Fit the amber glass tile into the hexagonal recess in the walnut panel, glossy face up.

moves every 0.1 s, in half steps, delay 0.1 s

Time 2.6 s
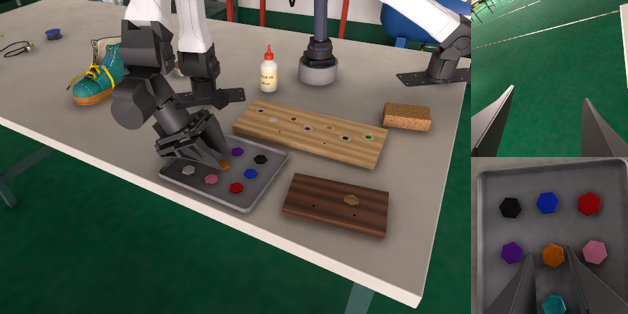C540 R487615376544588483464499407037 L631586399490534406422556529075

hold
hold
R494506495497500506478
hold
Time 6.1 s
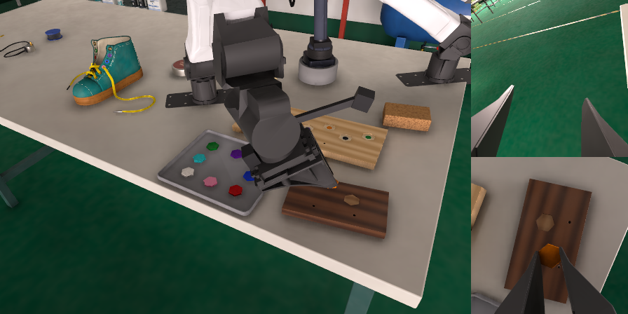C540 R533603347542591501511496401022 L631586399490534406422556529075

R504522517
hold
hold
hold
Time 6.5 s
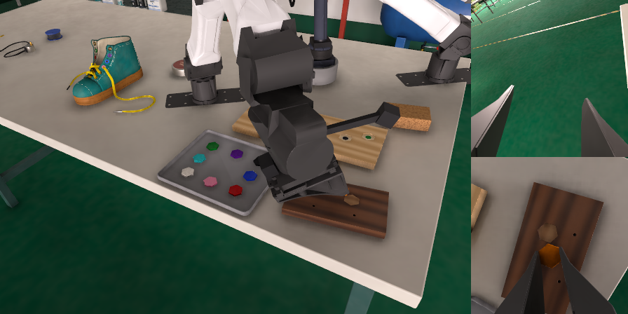C540 R535606349537592508516502401022 L631586399490534406422556529075

R506514505501496512500
R515524506502496522500
R519530506501494526500
R515532506501496524500
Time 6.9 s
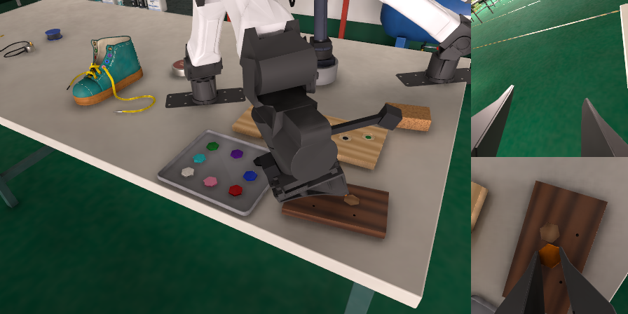C540 R537607349533594509519503402022 L631586399490534406422556529075

R506528503500500520500
R502520500496502516500
R501514494
R501510490495502508500
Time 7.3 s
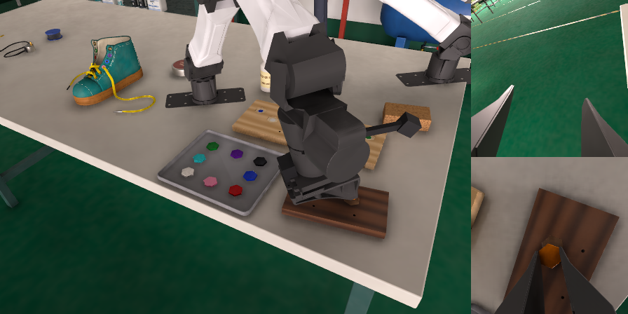C540 R540610350525596509521504402022 L631586399490534406422556529075

R501508490493502505500
R503508490
hold
hold
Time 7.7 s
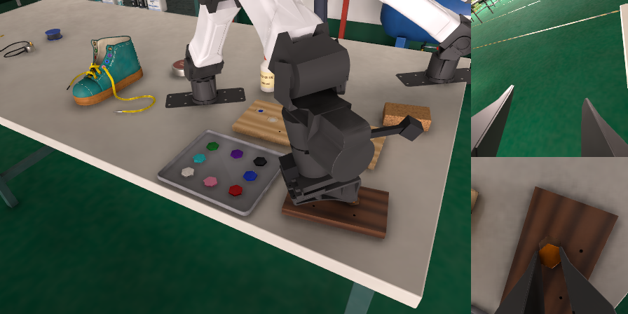C540 R540611349523597507521502402022 L631586399490534406422556529075

hold
hold
R500504496498504504500
hold
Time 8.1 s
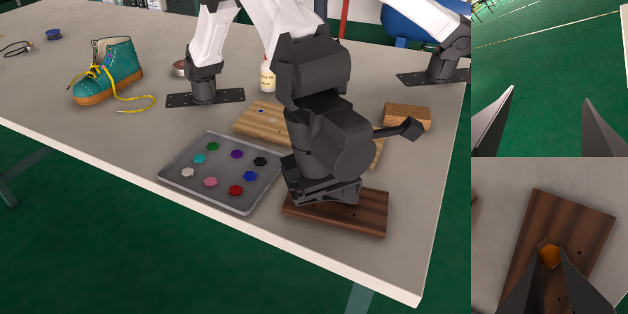C540 R540611349523597507520502402022 L631586399490534406422556529075

R502506498497504506500
R504506496
R506504499
R506504497498504504500
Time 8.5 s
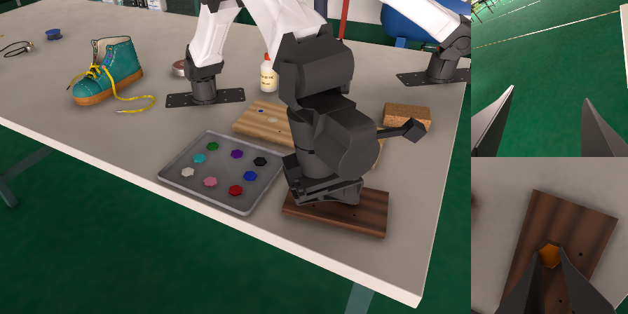C540 R541612349521598506520502402022 L631586399490534406422556529075

R506504499
R508502499
R508502497496502504500
R509502495
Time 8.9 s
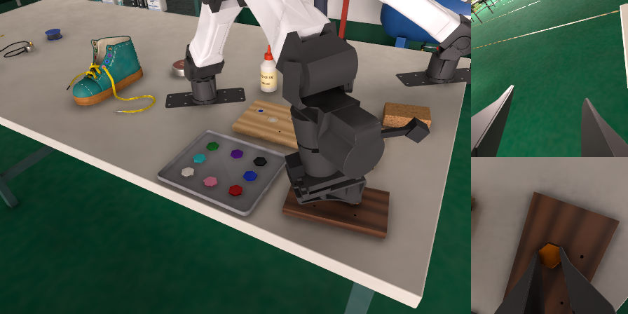C540 R542612350521598506519502402022 L631586399490534406422556529075

R504504496496502504500
R502504496495502506500
hold
hold
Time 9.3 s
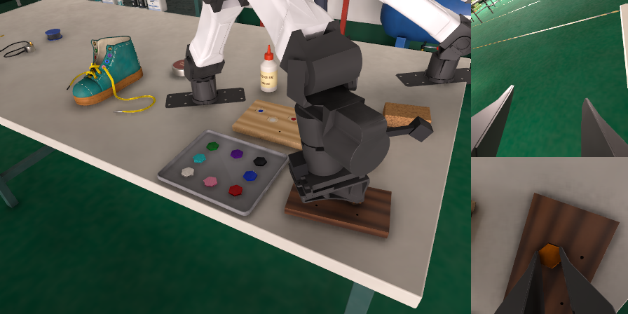C540 R543612350520598504520501402022 L631586399490534406422556529075

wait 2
R504502498500502500500
R510498499500502496500
R512498499501502494500
R512498499
hold
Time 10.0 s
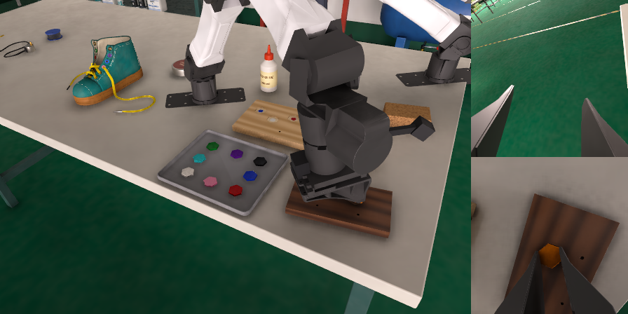C540 R543612350520598504519500402022 L631586399490534406422556529075

R510502499
hold
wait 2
R504498498501498492500
R500496498500496486500
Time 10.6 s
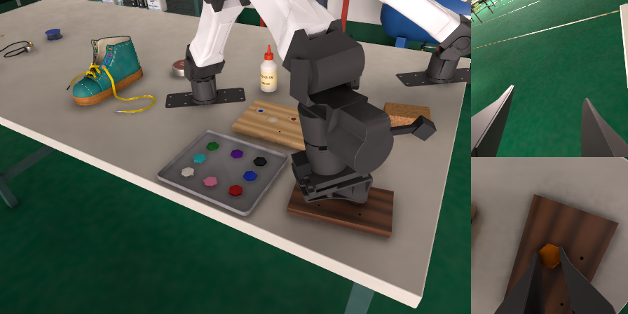C540 R544612350521598504519500402022 L631586399490534406422556529075

R500496498501494476500
R502496500502492468500
R504496500502492468500
R506494501503494472510
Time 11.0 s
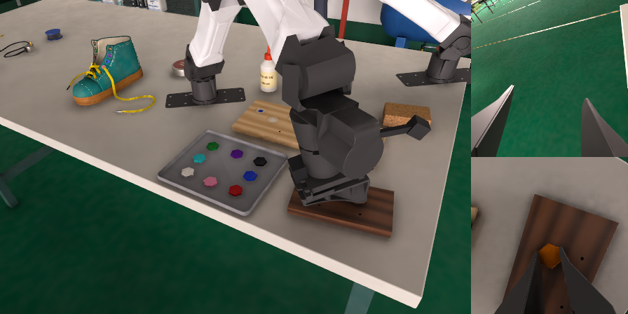C540 R543612350530595506519500402022 L631586399490534406422556529075

R506492503502494482507
R506490505501496488509
R505490507
R503490508500498496500
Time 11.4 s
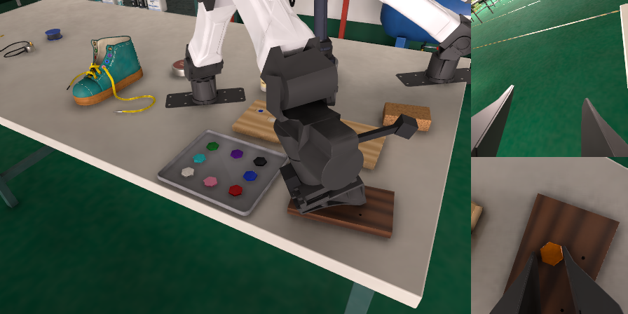C540 R543612350538592508521500402033 L631586399490534406422556529075

R502484504500498496500
R500478502
R500476502
R500474504
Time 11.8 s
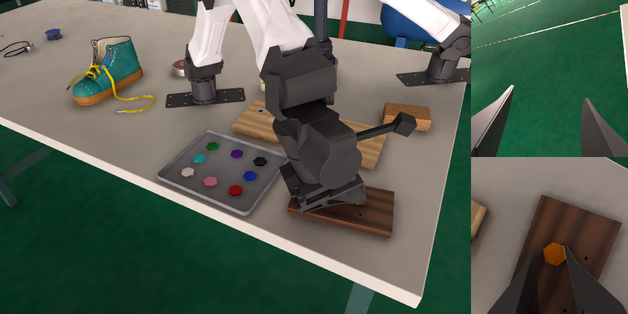C540 R543611350538592508521500402033 L631586399490534406422556529075

hold
hold
hold
hold
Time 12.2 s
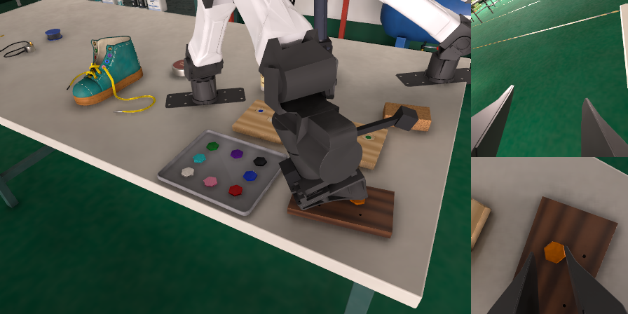C540 R543609350539592508521500402033 L631586399490534406422556529075

R503492494498502496480
R506494487497506492500
R506502485497508492500
R506512487
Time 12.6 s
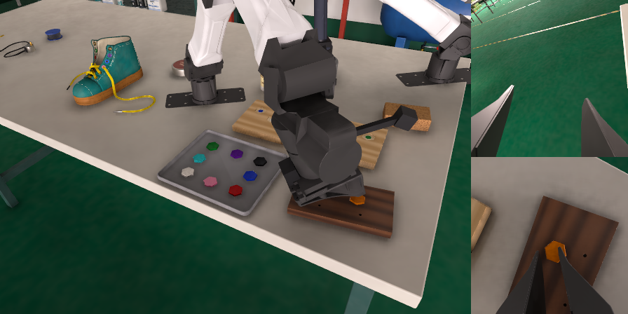C540 R543609350539592508520500402013 L631586399490534406422556529075

R503514488497502494500
R501514490496498496500
R499514492
R496514496
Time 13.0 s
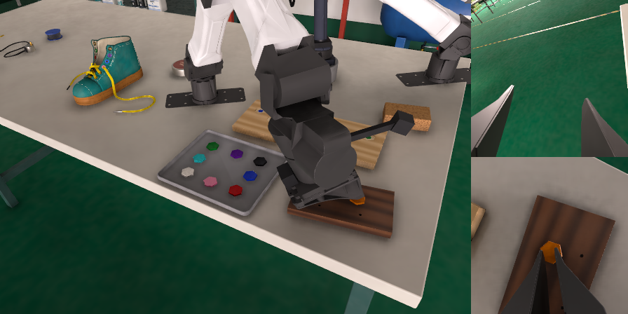C540 R543611349541591507518499402013 L631586399490534406422556529075

R496510498
hold
hold
R500506500
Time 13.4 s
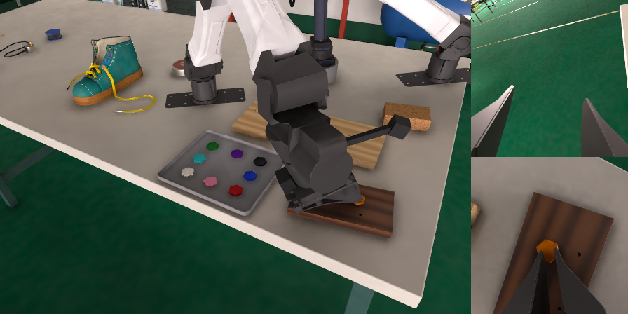C540 R542612349542591507519499402013 L631586399490534406422556529075

R502496502
R505482507
R499458508498498496532
R485432510493498487500
R468412515488498479540
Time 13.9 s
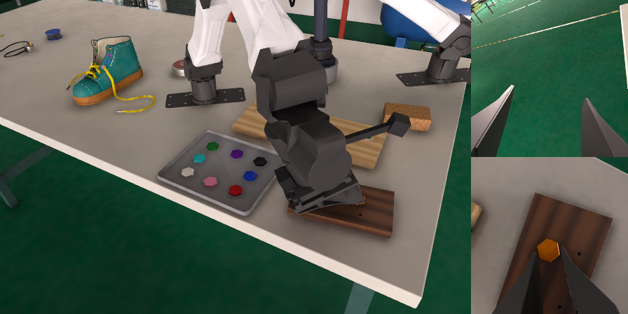C540 R542608349543590505519497402045 L631586399490534406422556529075

R455404523487496470530
R453414527487494468500
R463430524489492471500
R478452518490492477500
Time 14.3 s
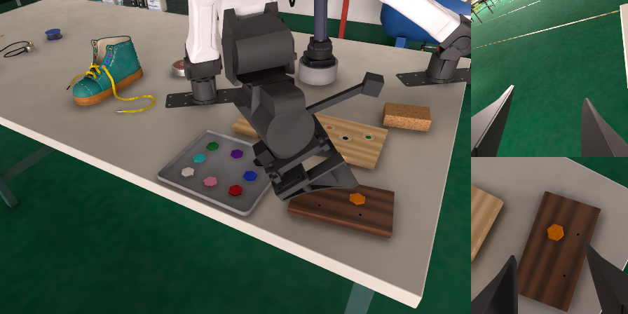C540 R533596352554584500517489402075 L631586399490534406422556529075

R491470511
hold
hold
hold
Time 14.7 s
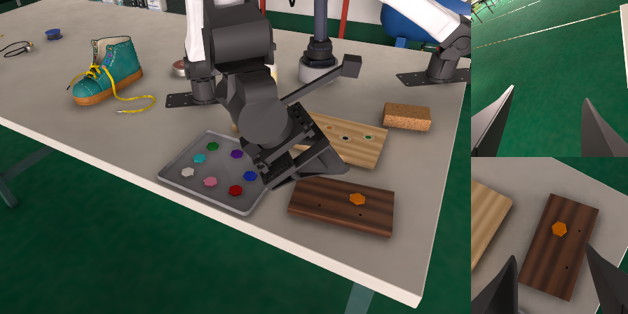C540 R532594353557582500519487403075 L631586399490534406422556529075

hold
hold
hold
hold
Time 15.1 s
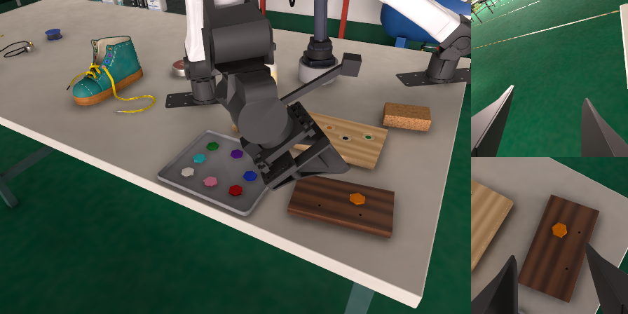C540 R533593353557582500519487403075 L631586399490534406422556529075

hold
hold
hold
hold
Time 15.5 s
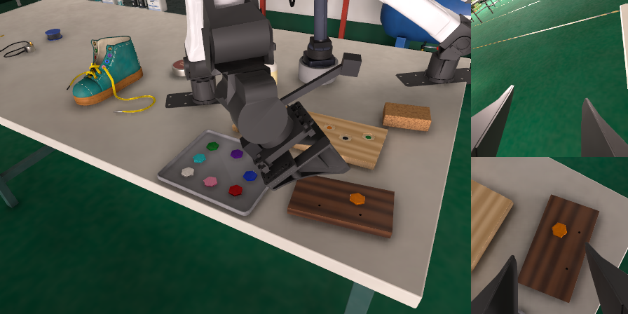C540 R533593353557582500519487403075 L631586399490534406422556529075

done
